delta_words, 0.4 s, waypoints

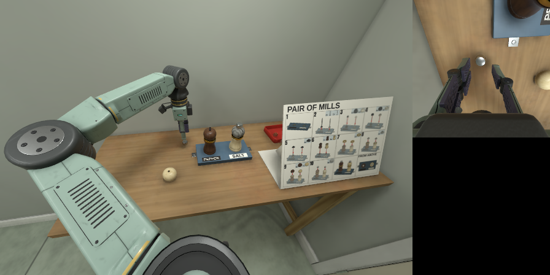R -104 403 493, 0 100 0, 9 0 -100, 40. Base. Head -9 41. Camera 1338, 0 66 75, 100 0 0

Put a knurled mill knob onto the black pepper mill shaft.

R left 2 down 54 away 1 ccw 1 B500500500 E500500
